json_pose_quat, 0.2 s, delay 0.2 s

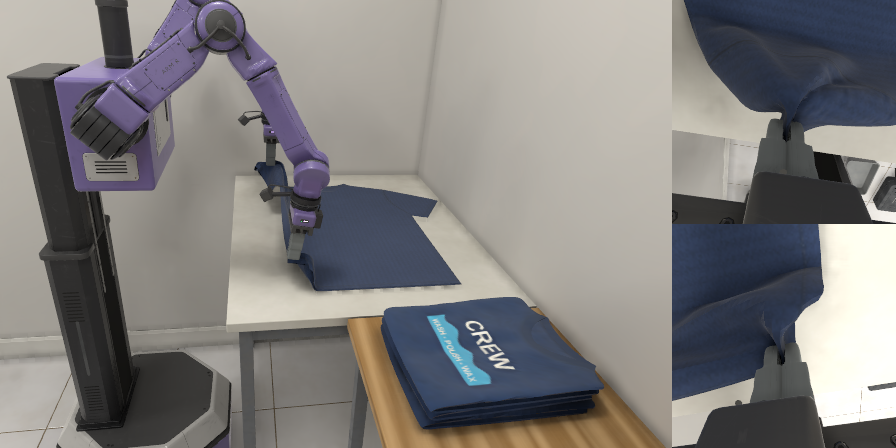R 437 -224 81, -17 0 -99, -1 -100 0, 4. L 402 257 147, -3 0 -100, 0 -100 0, 4. Base. Camera 347 -1206 638, 17 88 -44, 99 -16 6
{"right": {"position": [0.437, -0.224, 0.081], "rotation": [0.001, 0.996, -0.005, -0.086], "gripper": 0.004}, "left": {"position": [0.402, 0.257, 0.147], "rotation": [0.000, 1.000, -0.002, -0.017], "gripper": 0.004}, "base": [0.000, 0.000, 0.000]}

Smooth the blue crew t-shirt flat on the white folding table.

{"right": {"position": [0.477, -0.225, 0.088], "rotation": [-0.001, 0.993, -0.004, -0.118], "gripper": 0.000}, "left": {"position": [0.476, 0.257, 0.157], "rotation": [-0.002, 1.000, -0.002, -0.022], "gripper": 0.000}}
